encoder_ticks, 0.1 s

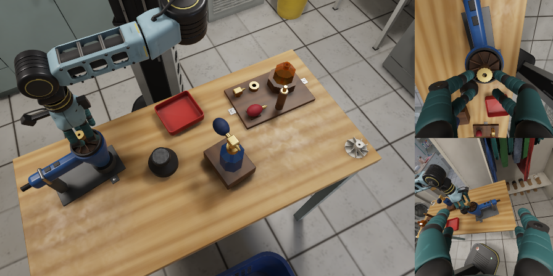R joints -6 61 42 132 100 -82 105, 415 -281 411, 58 56 -60, 44 -83 -34, 112, tips 19 -66 131, 19 66 131, -19 66 131, -19 -66 131. L joints 84 11 -87 75 -96 90 -90, 507 1 198, 0 0 -100, -89 -45 0, 31, tips 19 23 131, 19 -24 131, -19 -23 131, -19 23 131. Torso joints 821. Base. Camera 833 353 824, -46 -6 -89, -7 100 -4
1982,2745,2523,3555,3191,1120,3241,112,19,-66,131,19,66,131,-19,66,131,-19,-66,131,3004,2175,1058,2897,953,3074,1023,31,19,23,131,19,-24,131,-19,-23,131,-19,23,131,821,0,0,2048

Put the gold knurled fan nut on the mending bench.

1981,2745,2523,3555,3191,1120,3241,112,19,-66,131,19,66,131,-19,66,131,-19,-66,131,3013,2162,1048,2856,964,3067,580,31,19,23,131,19,-24,131,-19,-23,131,-19,23,131,821,0,0,2048
